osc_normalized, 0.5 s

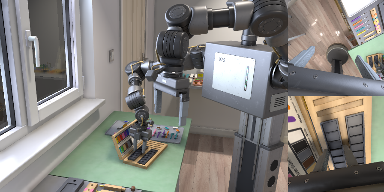R 371 -360 42, 3 -5 -100, -52 85 -6, 39. L 598 177 457, 0 0 -100, 0 -100 0, 110. Base. Camera 1090 809 756, -51 -81 -29, -85 53 2

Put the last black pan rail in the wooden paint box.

[0.003, -0.002, -0.053, 0.000, 0.000, 0.000, 0.36, 0.000, 0.000, 0.000, 0.000, 0.000, 0.000, -1.00, 0.000, 0.000, 0.000]
